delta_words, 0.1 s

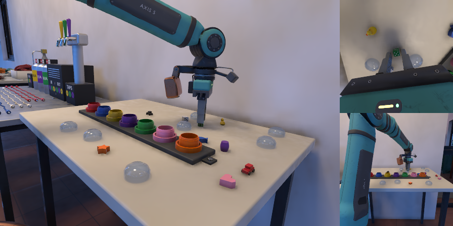R 105 164 631, 0 100 0, -28 0 -96, 27. Camera 191, 1 23 97, 100 -4 0

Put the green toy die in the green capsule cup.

R right 0 tipaway 0 close 12
